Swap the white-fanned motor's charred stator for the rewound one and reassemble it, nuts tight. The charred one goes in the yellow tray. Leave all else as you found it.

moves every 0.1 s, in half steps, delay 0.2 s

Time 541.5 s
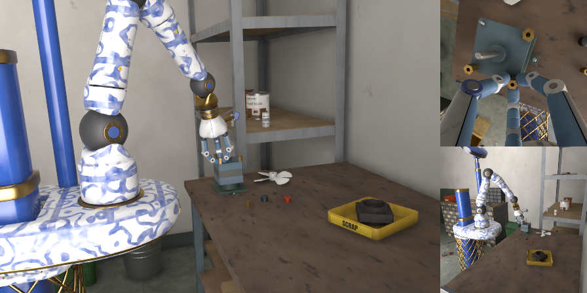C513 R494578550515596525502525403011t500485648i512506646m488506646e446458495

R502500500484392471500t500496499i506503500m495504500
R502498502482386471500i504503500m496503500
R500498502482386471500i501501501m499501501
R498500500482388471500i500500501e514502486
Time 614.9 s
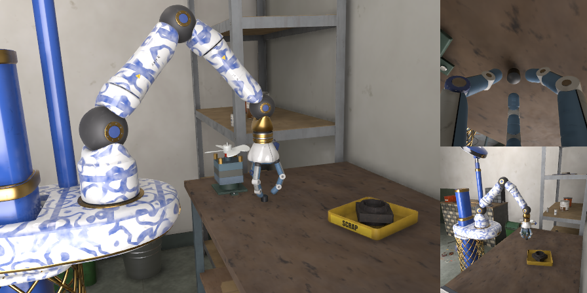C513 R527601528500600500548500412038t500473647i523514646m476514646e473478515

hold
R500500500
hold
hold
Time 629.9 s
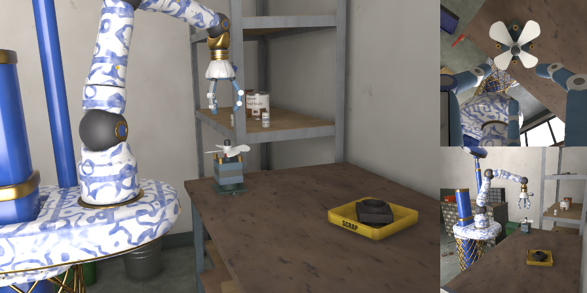C513 R497536556500600500550500413070t500457647i537521647m463521647e440458499

hold
hold
hold
hold
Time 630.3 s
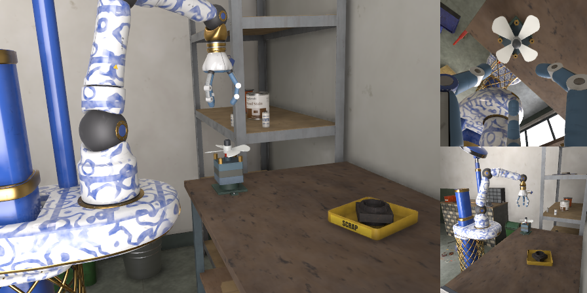C513 R496533555500600500550500413070t500457647i537521647m463521647e439458498

hold
hold
hold
hold
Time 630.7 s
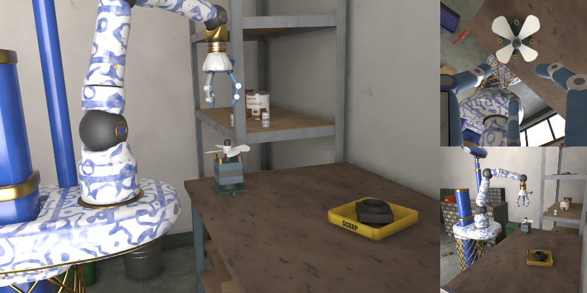C513 R496534555500600500550500413070t500457647i537521647m463521647e439458498

hold
hold
hold
hold
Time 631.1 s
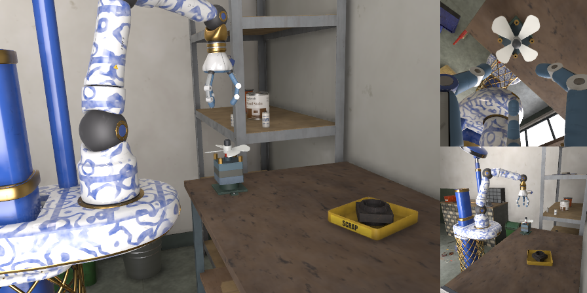C513 R496534555500600500550500413070t500457647i537521647m463521647e439458498

done
